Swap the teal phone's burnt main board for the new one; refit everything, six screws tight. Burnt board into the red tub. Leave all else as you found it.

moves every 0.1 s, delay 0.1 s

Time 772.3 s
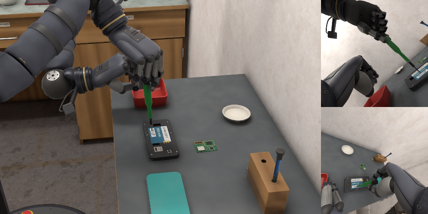C534 R495616445502600493590495456003t520534624i519558625m506545563r490543556l478542550e421597403 L496632474585549518449586507000t521456580i518452625m506457574r490460567l478461560e435597540

hold
hold
hold
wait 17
R500499499497500503500
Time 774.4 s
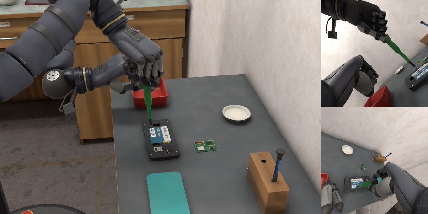C534 R495616445502600493590495456003t519534624i519558625m506545563r490543556l478542550e421597403 L496632474585549518449586507000t521456580i518452625m506457574r490460567l478461560e435597540

R500499498495500506500
R500500499497500505500
hold
hold
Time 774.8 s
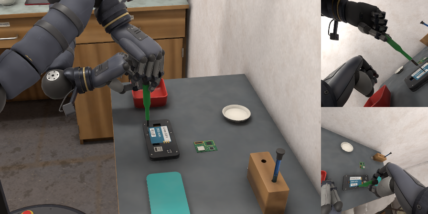C534 R495616445496599489590499456003t519534624i519558625m506545563r490543556l478542550e423597405 L496632474585549518449586507000t521456580i518452625m506457574r490460567l478461560e435597540

hold
R499499499
R499499499
R499500499
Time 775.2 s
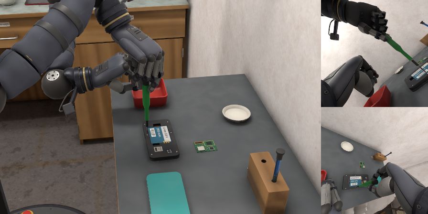C534 R495616444496599489590499456003t519534624i519558625m506545563r490543556l478542550e423597405 L495632474585549518449586507000t521456580i518452625m506457574r490460567l478461560e435597540

R499502500
R500502500
R500502500
R500502500
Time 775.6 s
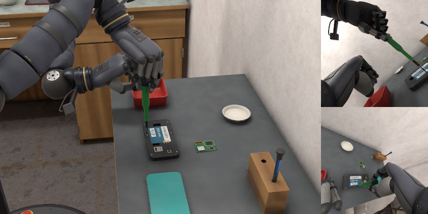C534 R494617444496599489590499456003t519534624i519558625m506545563r490543556l478542550e423597404 L496632474585549518449586507000t521456580i518452625m506457574r490460567l478461560e435597540

hold
hold
R500499500
R500497500
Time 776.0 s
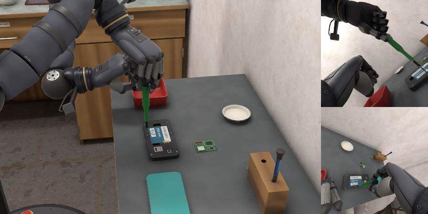C534 R494617444496599489590499456003t519534624i519558625m506545563r490543556l478542550e423597404 L496632474585549518449586507000t521456580i518452625m506457574r490460567l478461560e435597540

hold
R500500500
R500502500
hold
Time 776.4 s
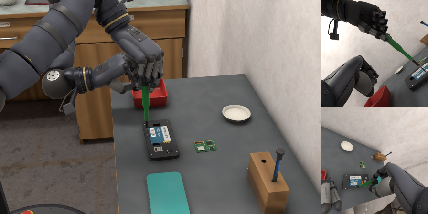C534 R494617444496599489590499456003t519534624i519558625m506545563r490543556l478542550e423597405 L496632474585549518449586507000t521456580i518452625m506457574r490460567l478461560e435597540

R500502499
hold
hold
hold
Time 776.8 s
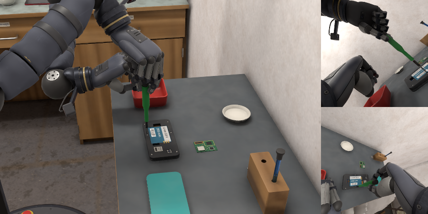C534 R495617444496599489590499456003t519534624i519558625m506545563r490543556l478542550e423597404 L496632474585549518449586507000t521456580i518452625m506457574r490460567l478461560e435597540

R500502500
hold
R499503500
R499503500499499500500
R499503500499493501500
R500503499500486501500
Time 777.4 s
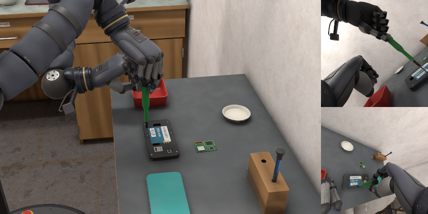C534 R494617444496599488590498457003t519534624i519558625m506545563r490543556l478542550e422597404 L495632474585549518449586507000t521456580i518452625m506457574r490460567l478461560e435597540

R500503499500477500500e498493470
R500503499500470500500
R500503499500466501500
R501503499500466501500
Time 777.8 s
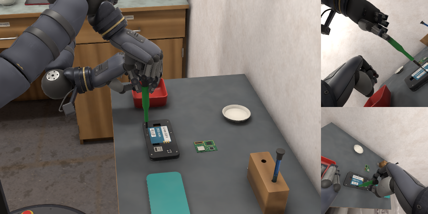C534 R495617444501599487600499499003t519534624i519558625m506545563r490543556l478542550e422593389 L495632474585549518449586507000t521456580i518452625m506457574r490460567l478461560e435597540

R501503500500466500500i499482493
R501503501501466500500e506477460
R501503500501466501500
R501503499500467501500
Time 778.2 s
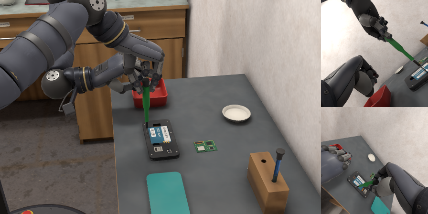C534 R495617444506599489591499541002t519535624i516559625m506545563r490543556l478542550e423586377 L495632474585549518449586507000t521456580i518452625m506457574r490460567l478461560e435597540

R501503499500472500500
R500502500501480500500t500519493i503482493
R500503500501489500500
R500503500
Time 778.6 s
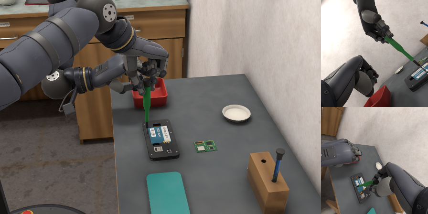C534 R496617444510599492571498571002t519535624i516559625m506545563r490543556l478542550e428577366 L496632474585549518449586507000t521456580i518452625m506457574r490460567l478461560e435597540

hold
hold
R500503500500493501500
R500503500499485501500
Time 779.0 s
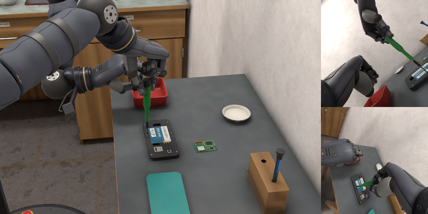C534 R496617445510599493567498574002t518535624i516559625m506545563r490543556l478542550e428576366 L495632474585549518449586507000t521456580i518452625m506457574r490460567l478461560e435597540

R501503500499476500500t499518493
R501503500500470500500
R500503500500467501500
R500503500500466501500
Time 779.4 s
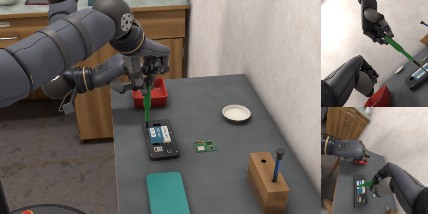C534 R496617445512599496539499592002t517535624i516559625m506545563r490543556l478542550e433571362 L495632474585549518449586507000t521456580i518452625m506457574r490460567l478461560e435597540

R500503500500466500500
R500502501500466500500
R500502501500465501500
R500503501500466501500
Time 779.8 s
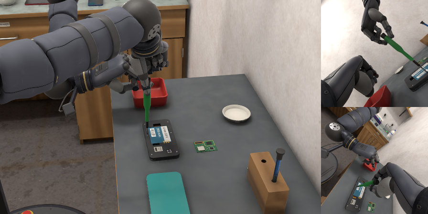C534 R496617446513599502490499600002t517535624i516559625m506545563r490543556l478542550e441565362 L495632474585549518449586507000t521456580i518452625m506457574r490460567l478461560e435597540

R500502501500473500500
R500502500500480500500
R500502499500489501500
hold
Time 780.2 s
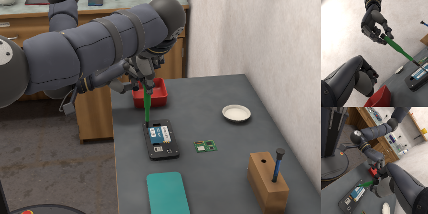C534 R496617446511599507455499589002t517535624i516559625m506545563r490543556l478542550e450564368 L496632474585549518449586507000t521456580i518452625m506457574r490460567l478461560e435597540

R500502500500499500500t500518493i504481492
hold
hold
R500501500
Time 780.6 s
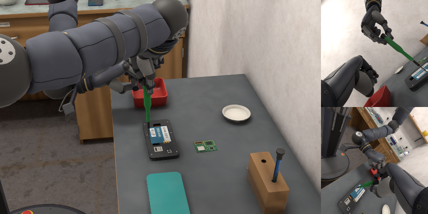C534 R496617446511599507455499589002t515534624i518559625m506545563r490543556l478542550e450564368 L495632474585549518449586507000t521456580i518452625m506457574r490460567l478461560e435597540

R500499500
R500497499t504519493i500482493
R500495500500502500500
R499496500500511499500t506519493
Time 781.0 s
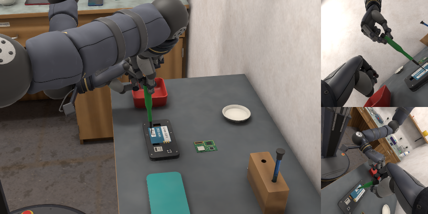C534 R496617446510599507455499589002t513535624i517559625m506545563r490543556l478542550e450564368 L496632474585549518449586507000t521456580i518452625m506457574r490460567l478461560e435597540

R499498500500524499500
R499500499500538499500
R499500500500548500500e466514489
R499499500500551500500e462525499
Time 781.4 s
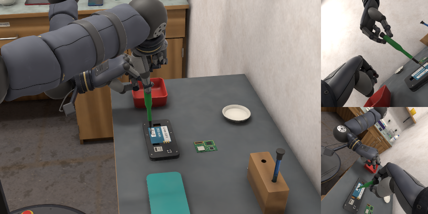C534 R496616445513599501495500600002t517535624i516559625m506545563r490543556l478542550e443564363 L496632474585549518449586507000t521456580i518452625m506457574r490460567l478461560e435597541

R500500500500552500500
R501500500500553499500e470531517
R501500500500555499500
R500500500499557500500t501519493
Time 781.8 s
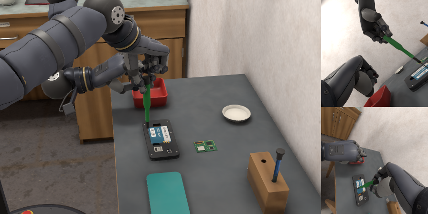C534 R496616445509599491574499568002t517535624i516559625m506545563r490543556l478542550e426580369 L496632474585549518449586507000t521456580i518452625m506457574r490460567l478461560e435597540

R500499500499557500500
R500499500499557500500
R499500500499557500500
R499500500499549500500
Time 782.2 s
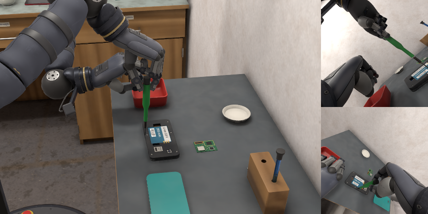C534 R495616444501599488600499501002t516535624i516559625m506545563r490543556l478542550e422592387 L496632474585549518449586507000t521456580i518452625m506457574r490460567l478461560e435597540

R499500500499537500500
R499501500499522501500
R499501500499509501500
R499501500
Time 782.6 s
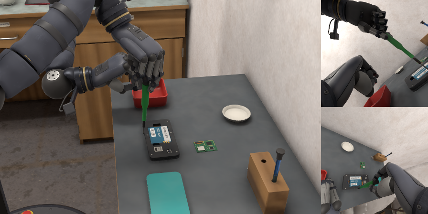C534 R495616444495599489590500456002t516535624i516559625m506545563r490543556l478542550e422597406 L496632474585549518449586507000t521456580i518452625m506457574r490460567l478461560e435597540

hold
R500501500
hold
hold
